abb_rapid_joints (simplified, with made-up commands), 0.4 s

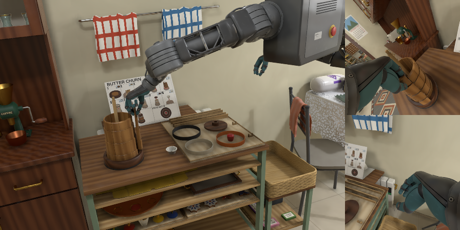R joints -31 31 14 137 29 -63 47, 397 -307 271, 16 39 -91, 92 -39 0, 24, tips 15 28 124, 24 66 125, 6 66 126, -10 41 66. L joints 55 71 -81 106 27 -76 103, 522 457 243, 7 9 -99, -62 -78 -12, 2, tips 15 -39 124, 24 -56 125, 6 -56 125, -10 -43 56. Torso joints 569. Base. Camera -602 1123 749, 73 -57 -38, -64 -76 -8
T_ROB_R: MoveAbsJ [-30.9,31.4,13.7,137.0,28.5,-62.6,47.0], v10, fine, tool0;
T_ROB_R: g_MoveTo 23.6;
T_ROB_R: Set_thumb [15.2,27.5,124.0];
T_ROB_R: Set_index [23.6,65.9,125.4];
T_ROB_R: Set_middle [6.2,66.3,125.7];
T_ROB_R: Set_ring [-10.0,40.6,65.5];
T_ROB_L: MoveAbsJ [55.3,70.8,-80.6,106.2,26.7,-75.8,102.8], v10, fine, tool0;
T_ROB_L: g_MoveTo 2.5;
T_ROB_L: Set_thumb [15.0,-38.6,124.4];
T_ROB_L: Set_index [23.7,-56.1,125.2];
T_ROB_L: Set_middle [5.8,-56.1,125.2];
T_ROB_L: Set_ring [-9.9,-42.6,55.9];
Set_torso [569.1];
Set_base [0.0,0.0,0.0];

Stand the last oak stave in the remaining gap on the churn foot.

T_ROB_R: g_MoveTo 23.9;
T_ROB_R: Set_index [23.6,66.0,125.4];
T_ROB_R: Set_ring [-10.0,40.6,65.6];
T_ROB_L: MoveAbsJ [54.7,72.4,-80.9,106.4,25.3,-72.7,101.4], v30, fine, tool0;
T_ROB_L: g_MoveTo 0.0;
T_ROB_L: Set_thumb [17.2,-58.0,116.4];
T_ROB_L: Set_index [21.8,-46.5,121.3];
T_ROB_L: Set_middle [5.3,-47.3,121.2];
T_ROB_L: Set_ring [-9.9,-42.7,55.8];
Set_base [0.1,0.1,0.0];
